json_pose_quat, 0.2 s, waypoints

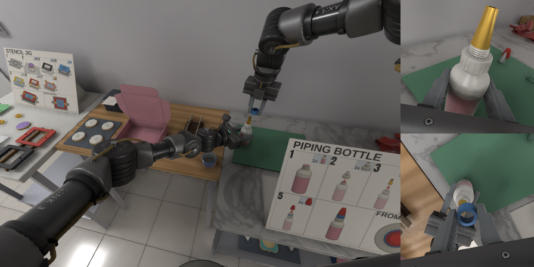R 605 -282 191, 0 -1 -100, -60 -80 1, 28. L 605 -274 69, 31 -92 -25, -95 -32 0, 46. Camera 130 -9 593, 69 -9 -72, -13 -99 0
{"right": {"position": [0.605, -0.282, 0.191], "rotation": [0.003, 0.949, -0.316, 0.000], "gripper": 0.028}, "left": {"position": [0.605, -0.274, 0.069], "rotation": [0.357, 0.643, -0.462, 0.496], "gripper": 0.046}}

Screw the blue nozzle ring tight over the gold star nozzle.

{"right": {"position": [0.603, -0.270, 0.186], "rotation": [0.001, 0.954, -0.301, 0.000], "gripper": 0.024}, "left": {"position": [0.605, -0.275, 0.069], "rotation": [0.357, 0.644, -0.462, 0.495], "gripper": 0.043}}
